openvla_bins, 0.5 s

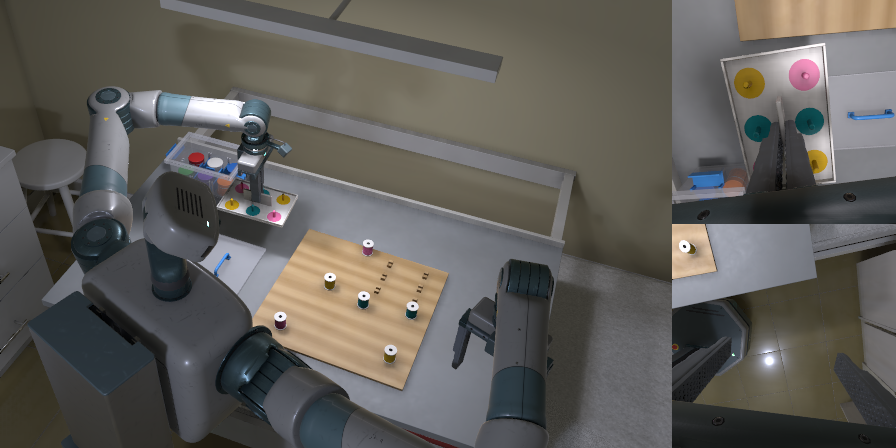R 274 279 1274, -5 72 69, 77 47 -44, 128. L -209 -77 1922, -5 68 73, -31 68 -66, 5. Base. Camera 1431, 4 -72 -69

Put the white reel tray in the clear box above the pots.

128 128 128 128 128 128 255 75 73 182 130 129 132 0 128 128 128
